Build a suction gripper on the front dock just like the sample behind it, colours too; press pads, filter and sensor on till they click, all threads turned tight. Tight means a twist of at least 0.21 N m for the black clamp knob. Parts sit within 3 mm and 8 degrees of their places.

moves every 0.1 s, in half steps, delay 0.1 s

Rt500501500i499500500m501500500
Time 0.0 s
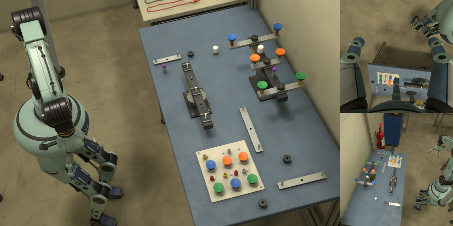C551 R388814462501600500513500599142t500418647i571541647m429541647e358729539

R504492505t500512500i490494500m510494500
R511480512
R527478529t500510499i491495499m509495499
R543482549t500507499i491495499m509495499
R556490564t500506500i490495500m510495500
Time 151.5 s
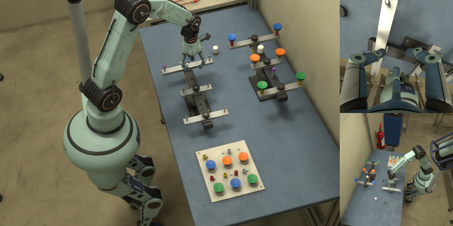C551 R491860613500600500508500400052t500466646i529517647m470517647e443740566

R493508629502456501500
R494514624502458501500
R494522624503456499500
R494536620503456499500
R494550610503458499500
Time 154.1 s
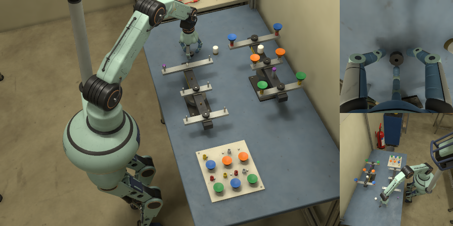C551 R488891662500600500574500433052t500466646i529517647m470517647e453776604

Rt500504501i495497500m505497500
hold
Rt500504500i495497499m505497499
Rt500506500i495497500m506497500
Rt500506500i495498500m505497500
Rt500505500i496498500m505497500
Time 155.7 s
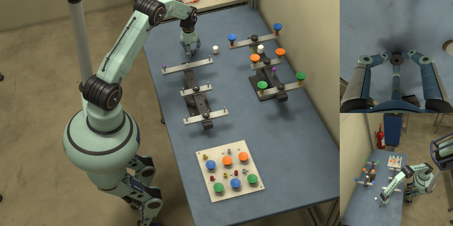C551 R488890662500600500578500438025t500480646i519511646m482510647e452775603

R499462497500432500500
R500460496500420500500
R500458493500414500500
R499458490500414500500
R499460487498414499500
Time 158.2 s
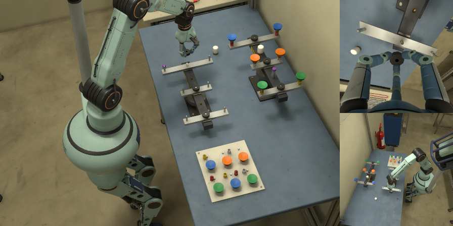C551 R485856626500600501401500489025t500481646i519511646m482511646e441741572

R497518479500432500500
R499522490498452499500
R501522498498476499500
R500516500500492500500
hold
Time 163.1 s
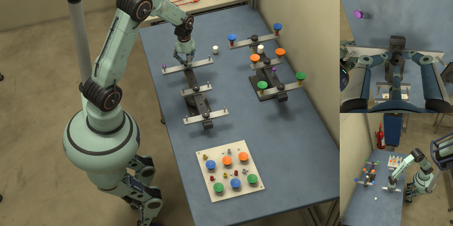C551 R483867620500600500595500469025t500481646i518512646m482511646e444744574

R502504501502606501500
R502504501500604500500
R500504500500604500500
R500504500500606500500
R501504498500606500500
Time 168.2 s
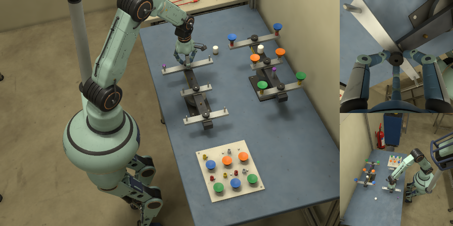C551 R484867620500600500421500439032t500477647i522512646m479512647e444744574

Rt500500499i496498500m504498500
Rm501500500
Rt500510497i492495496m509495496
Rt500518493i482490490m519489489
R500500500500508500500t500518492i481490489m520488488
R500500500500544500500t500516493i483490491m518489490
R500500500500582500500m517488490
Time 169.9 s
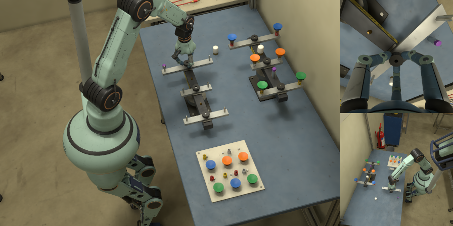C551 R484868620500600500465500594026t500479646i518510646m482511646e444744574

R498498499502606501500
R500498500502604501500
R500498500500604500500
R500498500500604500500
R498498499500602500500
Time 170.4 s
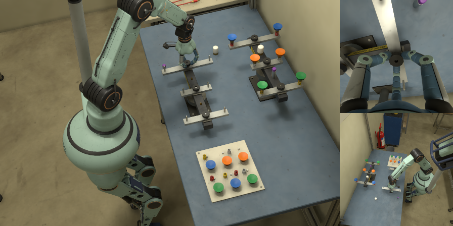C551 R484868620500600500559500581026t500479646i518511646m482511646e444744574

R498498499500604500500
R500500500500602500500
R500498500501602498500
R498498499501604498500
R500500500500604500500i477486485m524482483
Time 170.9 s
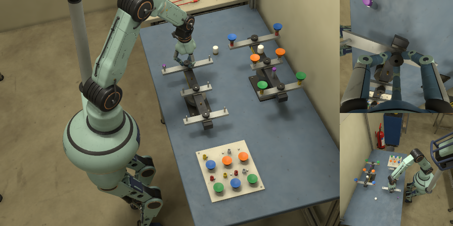C551 R484868620500600500600500497026t500479646i518511646m482511646e444744574

R500498500500602500500
R500498500500602500500
R497498501500604500500
R497498501500604500500
R500500500501602498500
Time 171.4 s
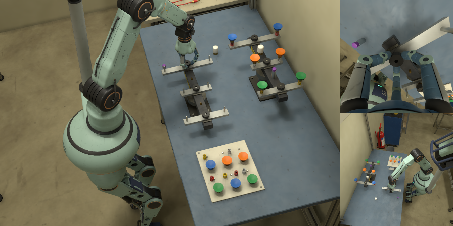C551 R484868620499600500554500416026t500479646i518510646m482511646e444744574

R500498500501602498500
R499498502500604500500
R499500502500596500500
R500498500500560500500
R500498500500520500500m523481483
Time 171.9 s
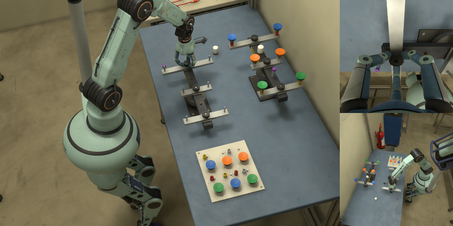C551 R484868620500600500462500407026t500479646i518510645m482511646e444744574

Rt500518491i480488488m520483486
Rm520483487
hold
hold
R499498502
hold
Rt500519491m521483486
Rt500521489i477486485m523481483
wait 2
Rt500511496i488493494m512490493
R499498502500498500500t500500501i500500501m501500500
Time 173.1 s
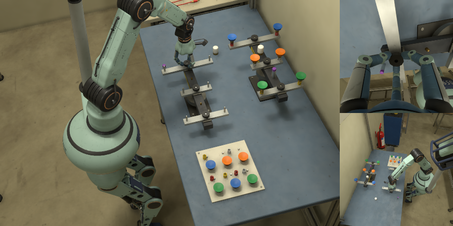C551 R484868620500600500454500411026t500479646i518510646m482510646e444744574

R499498502500490500500t500498500i502501500m498501500
R499498502500476500500t500496500i503502500m497502500
R499500502500442500500t500496499i503501499m496502499
R500500500500410500500m497501500
R500500500500396500500
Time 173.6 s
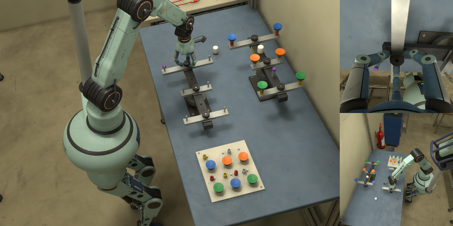C551 R484868620500600501485500401035t500474647i522513646m478513646e444744574

R500500500500392500500t500499500
R500500500500388500500i501501500m499501500
R500500500500390500500t500499500
R500500500500392500500i501501501
R500500500500392500500
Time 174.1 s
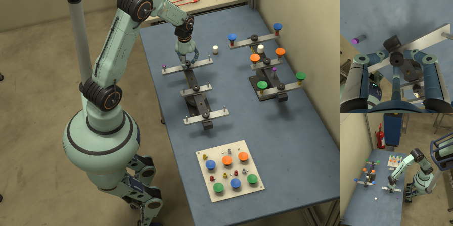C551 R484867620500600500576501435038t500473646i523514646m477514646e444744574

R500498500500390500500
R500498500500390500500i501500500
R500500500500390500500
R500500500498390499500
R500500500498392499500
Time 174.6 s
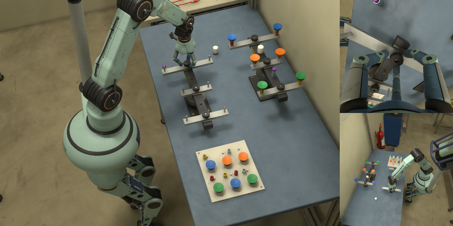C551 R484867620500600500595500532039t500472646i524514647m476514646e444744574

R500500500500392500500
R501500498500394500500
R501500498500390500500
R500500500500390500500
R500500500500392500500
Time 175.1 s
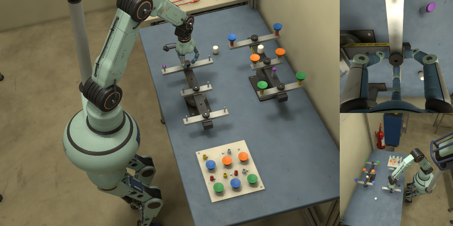C551 R484867620500600500522500598040t500472646i524514647m476514646e444744574

R500500500500392500500
R500498500498390499500
R500498500498390499500
R499500502500392500500
R500500500500392500500
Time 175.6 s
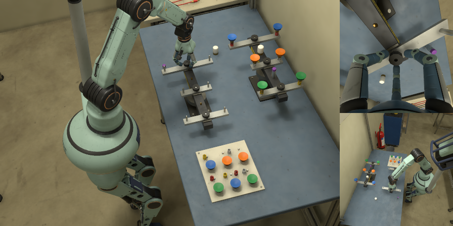C551 R484867620500600500428500569040t500472646i524514647m476514646e444744574

R500500500500390500500
R500500500500392500500
R500500500500392500500
R500500500500392500500
R500500500500398500500
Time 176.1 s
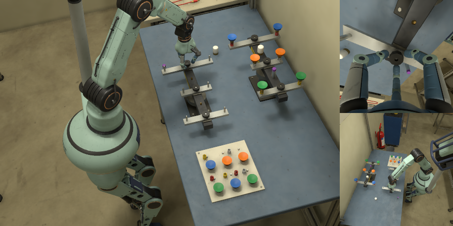C551 R484867620499600500403500474040t500472646i524514647m476514646e444744574

R500500500500438500500
R500500500500476500500
hold
hold
hold
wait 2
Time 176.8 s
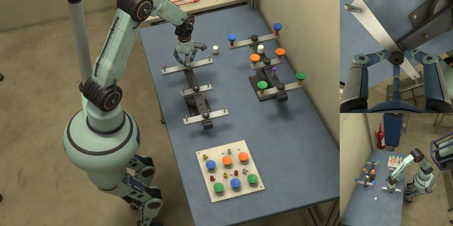C551 R484867620499600500420500440040t500472646i524514647m476514646e444744574

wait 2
Rt500504500i496498500m503498500
hold
Rt500504500i496498500m503498500
Rt500504500i496498500m504498500
Rt500504500i496497500
Rt500499500i500500499m504498500
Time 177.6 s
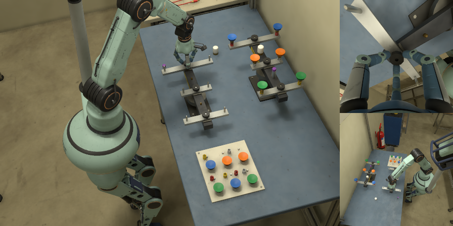C551 R484867620499600500420500440031t500477646i521512647m480512646e444744574

Rt500499500i500500499m504498500
Rt500505498i493496497m505497498
Rt500514495i483490493m514492493
Rt500517493i479488489m518489489
R501500498500524500500
R500500500500566500500
R500500500500594500500i481488490
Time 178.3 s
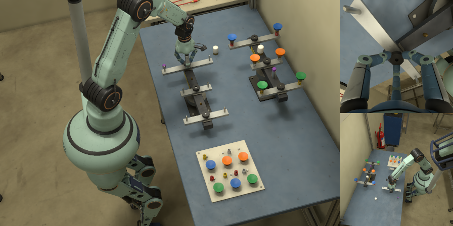C551 R484867620499600500416500445026t500479646i519512646m483510646e444744574

R500500500500600500500t500516492i480487489m519490489
R500500500500602500500t500518491i477486487m521488487
R498500499500604500500t500520490i475485485m523487485
R498500499500606500500t500521489i474484483m524486484
R498500499500604500500i475484484
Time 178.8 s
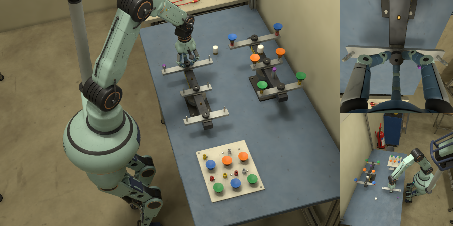C551 R484867620500600500406500534025t500479646i518511646m483509646e444744574

R498500499500604500500m525487484
R498500499500602500500
R498500499500602500500
R497500501502604501500
R497500501502604501500
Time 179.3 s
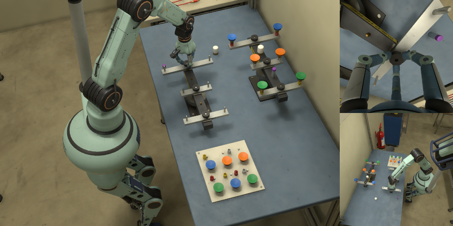C551 R484867620500600500475500597025t500479646i518512646m483510646e444744574

R497500501500604500500
R497500501500602500500
R497500501502602501500
R496500502502604501500
R498500503500604500500
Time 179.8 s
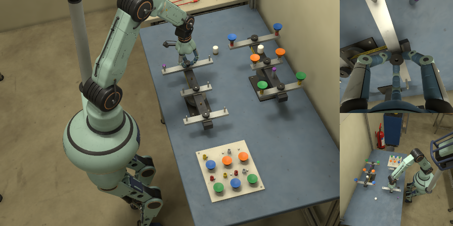C551 R484867620500600500566500575025t500479646i518512646m483510646e444744574

R498500503500604500500i475482484m525488485
R498500503500604500500
R498500503500604500500
R498500503500604500500
R501500503501604498500
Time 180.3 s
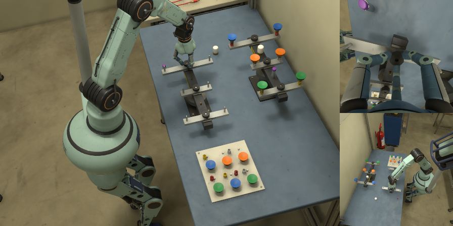C551 R484867620500600500599500487025t500479646i518512646m483510646e444744574

R501500503501604498500
R501500503502602501500
R501500503502604501500
R501500503500604500500
R501500503500604500500
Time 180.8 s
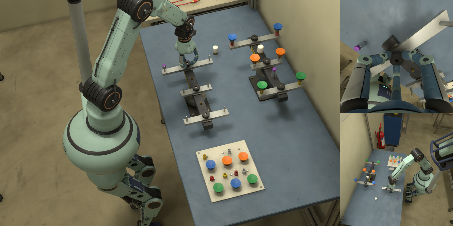C551 R484867620499600500545501411025t500479646i518512646m484511646e444744574

R502500501500602500500
R502500501500602500500
R502500501500580500500
R500500500500540500500
hold
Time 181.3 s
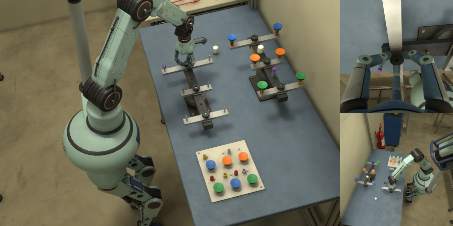C551 R484868620500600500458500409025t500479646i518512646m484511646e444744574

Rt499518492i477484485m521489488
Rt499514494i481486489m517491491
R503500499t500507497i490493495m509495496
R503500499500498500500t500501500i499500500m501500500
R503500499500494500500t500498500i502501500m499501500
R503500499500486500500t500496500i503502500m497502500
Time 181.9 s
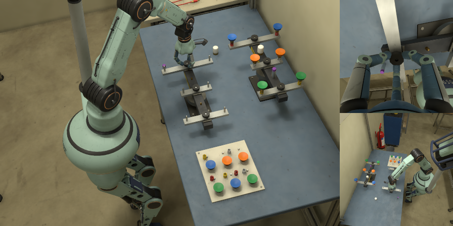C551 R484867620500600500454500411027t500478646i519512646m482511646e444744574

R503502499500460500500t500496499i504501499m497502499
R501502498500424500500i503501500
R500500500500400500500
R500498500500394500500m500501500
R500500500500392500500m498501500
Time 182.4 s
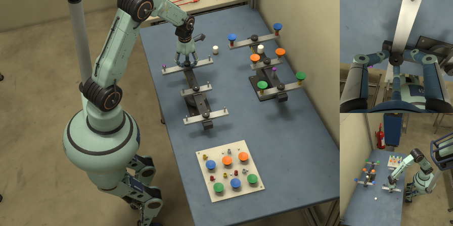C551 R484868620500600500504500400036t500474646i523514646m479513646e444744574

R500500500500390500500t500499501i501500500m498501501
R500500500500390500500
R500500500500390500500t500499501m498500501
R500500500500392500500
R500500500500392500500
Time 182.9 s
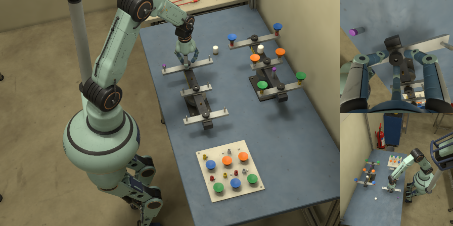C551 R484867620500600500588500452039t500473647i524514646m477514647e444744574

R500500500500390500500
R500500500500390500500
R500500500500392500500
R500500500500390500500
R500500500500390500500
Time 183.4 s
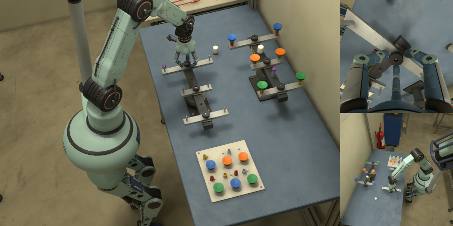C551 R484867620500600501587500550039t500472647i524514646m476514647e444744574

R500500500498390499500
R500500500498392499500
R500500500500392500500
R500500500499392502500
R500500500500390500500
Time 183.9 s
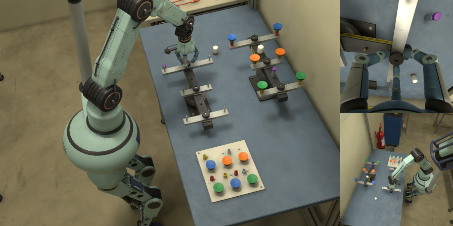C551 R484867620500600501502499600039t500472647i524514646m476514647e444744574

R499502502500390500500
R500500500498392499500
R500500500500392500500
R500500500500392500500
R500500500500390500500
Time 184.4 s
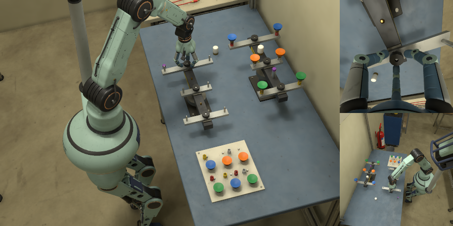C551 R484868620500600500415500553039t500472647i524514646m476514647e444744574

R500500500500390500500
R500500500500390500500
R500500500500392500500
R500500500500416500500
R500500500500458500500
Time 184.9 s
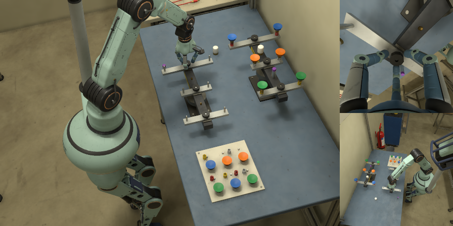C551 R484868620499600500411500454039t500472647i524514646m476514647e444744574

hold
hold
Rt500505500i496497500m505498500
hold
Rt500505500m505497500
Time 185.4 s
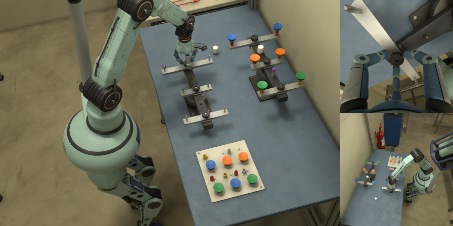C551 R484868620499600500421500439038t500473647i523514646m476513647e444744574

Rt500505500i496498500m505497500
Rt500505500i499500500m501499500
Rt500504498i495497498m506497497
Rt500511494i485491492m516491491
Rt500519490i476486486m525485485
R500500500500508500500t500521489i474485484m527484483
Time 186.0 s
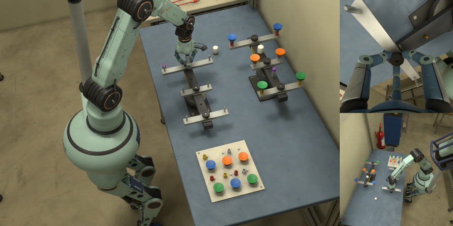C551 R484868620499600500421500439027t500479646i520511646m481511646e445744574

R500498500500544500500i474486484
R501498498501582498500m526485484
R501500498501598498500t500518491i476489486m523487486
R500498500500602500500t500520490i474488485m525485484
R500498500500604500500
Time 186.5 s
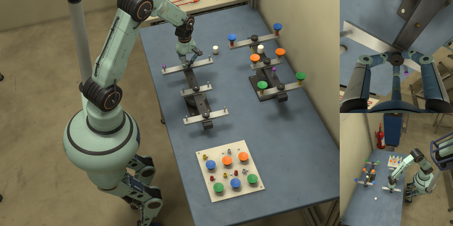C551 R484868620500600500401500485026t500480646i519510646m482510646e444744574

R500500500500604500500
R500498500500604500500i474487484
R500498500500604500500
R500498500500604500500
R500498500500604500500
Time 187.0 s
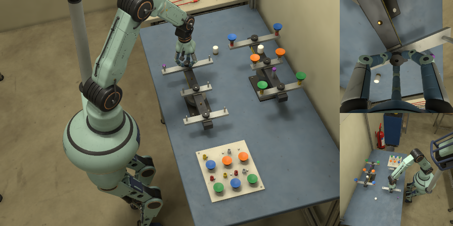C551 R484868620500600500432500574025t500480646i519510646m482510646e444744574

R499500502502604501500
R499500502502604501500
R500498500500602500500
R501498503500604500500
R501498503500604500500
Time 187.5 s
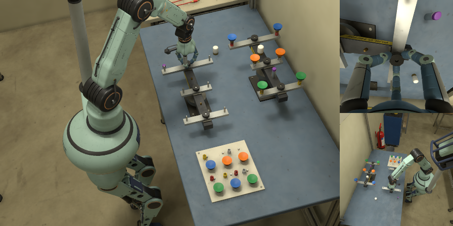C551 R484868620500600500523500597025t500480646i519510646m482510646e444744574

R502498501500602500500i474488485m526486484
R502500501500602500500
R502498501500606500500
R502498501501604498500
R502500501501602498500
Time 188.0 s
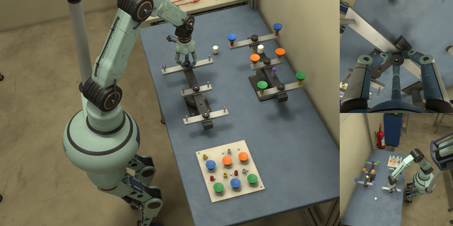C551 R484868620499600500594501535025t500480646i519510646m482510646e445744574

R502498501500602500500
R502498501500604500500
R502500501501604498500
R503498499501604498500
R503498499500604500500
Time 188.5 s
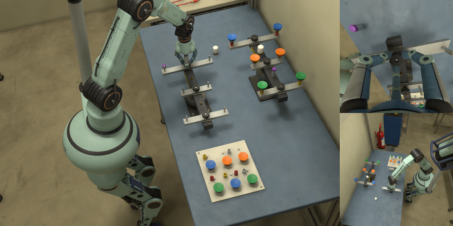C551 R484868620500600500582500443025t500480646i519510646m482510646e444744574

R503500499500604500500
R501498498500604500500
R501498498500606500500
R501500498500604500500i474489485m526487484
R501498498501596498500
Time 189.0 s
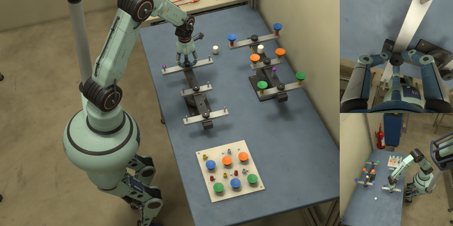C551 R484868620499600500498500400025t500480646i519510646m482510646e445744574

R501498498500560500500
hold
hold
hold
Rt500510495i486494493m514493493
R498498499500496500500t500500499i499500500m501500500
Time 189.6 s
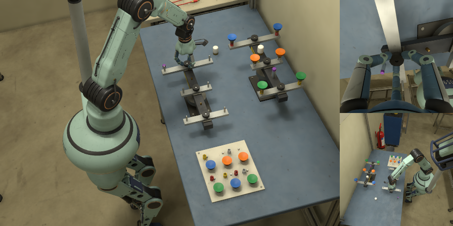C551 R484868620499600500453500412025t500480646i519511646m482510646e445744574

R498498499500488500500t500498500i502501500m498501500
R498500499500476500500t500496500i503502500m497502500
R498500499500442500500t500495500i504503500m496503500
R500500500500408500500t500494500i504503500m496503500
R500500500501394498500t500496500i502501500m498502500
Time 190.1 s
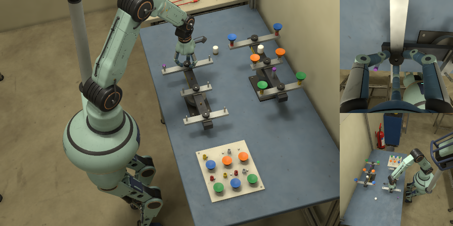C551 R484868620499600500484500401036t500474646i522513646m477512647e445744574

R500500500500390500500t500499500
R500500500500388500500
R500500500500390500500
R500500500500390500500
R500500500500390500500
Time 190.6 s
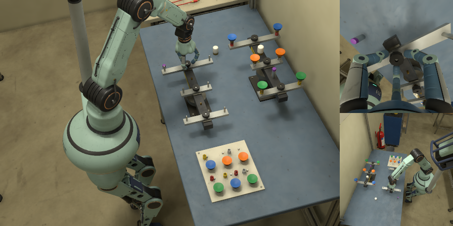C551 R484868620500600500577500436039t500472646i524514646m476514647e444744574

R500500500500388500500
R500500500500390500500
R500500500500390500500
R500500500500392500500
R500500500500390500500
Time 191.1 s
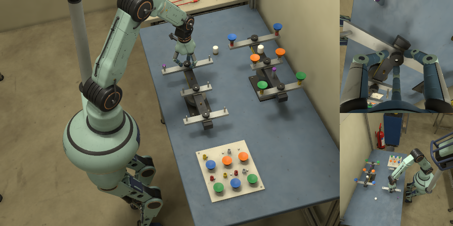C551 R484868620500600500594500534039t500472646i524514646m476514647e444744574

R500500500500390500500
R500498500500390500500
R500498500500398500500
R500500500500436500500
hold
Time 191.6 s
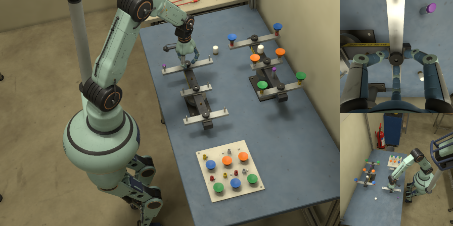C551 R484868620500600501525500597039t500472646i524514646m476514647e444744574

R500500500498496499500
hold
hold
Rt500504500i497498500m504498500
hold
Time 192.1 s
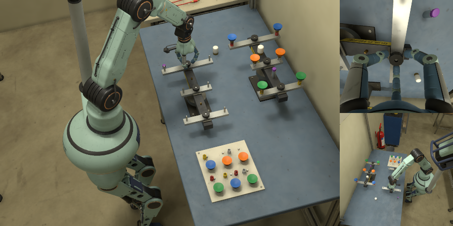C551 R484868620500600500520500598039t500473646i524514646m476514647e444744574

Rt500504500i497498500m504498500
Rt500504500i497498500m504497500
Rt500504501i497498501m504497500
Rt500499501i497498501m500500499
Ri496498500m500500499
R500502500t500509496i491495495m511493495
Rt500517492i482490489m521488489
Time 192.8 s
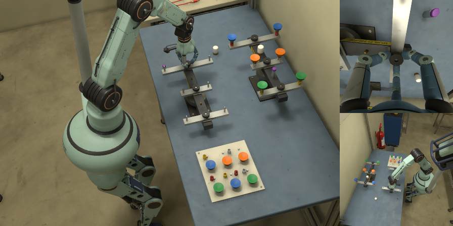C551 R484868620500600500521500598030t500476647i519511647m479512647e444744574

Rt500517492i482490489m521488489
R500500500500508500500t500515493
R500498500502540501500
R500498500502576501500
R500500500500592500500m519487490
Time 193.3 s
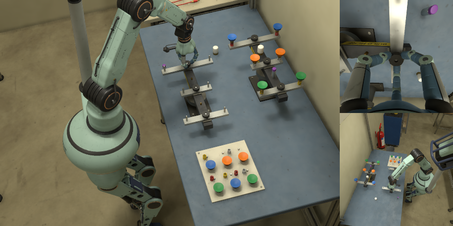C551 R484868620500600500533500594026t500479646i518509646m482512646e444744574

R500500500500596500500t500516493i480491490m520486489
R500498500500596500500t500518492i478489488m522484487
R501498498500596500500t500520490i476488485m525483484
R500500500500596500500t500521490i474487484m526482483
R500500500500596500500
